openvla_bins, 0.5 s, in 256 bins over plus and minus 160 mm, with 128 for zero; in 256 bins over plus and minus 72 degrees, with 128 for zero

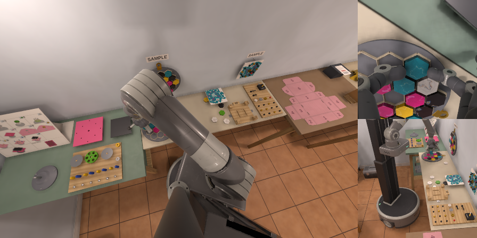R -257 57 916, -1 42 91, -69 -66 29, 36, tips 0 -32 158, 30 110 167, 0 27 160, -30 110 168. Base. Head 19 64. Camera 878, 0 -43 -90

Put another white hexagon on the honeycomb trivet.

164 121 119 128 128 127 80 128 126 128 128 138 121 128 133 128 128 138 121 128 128 128 128 128
